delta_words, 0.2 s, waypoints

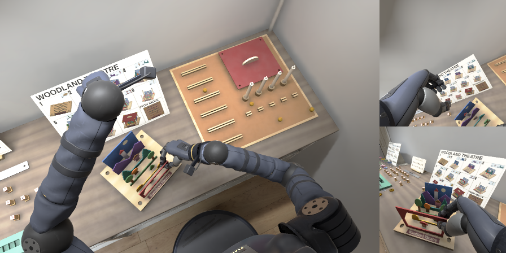R -87 953 197, -41 84 -35, -72 -7 69, 0, tips 15 40 124, 25 52 126, 6 53 125, -10 43 56, -22 41 51. L -201 637 300, 0 100 0, 56 0 -83, 30, tips 15 -24 124, 21 -69 126, 4 -69 125, -12 -70 122, -27 -72 109. Base. Camera 1083, 0 94 33, 100 0 0

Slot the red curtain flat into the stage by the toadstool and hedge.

R right 1 up 2 away 1 tipnear 1 cw 1t501518493i497492497m499491495r500500500l501499501 L right 0 close 1t500500500i500500500m500500500r500500500l500500500 B500500500
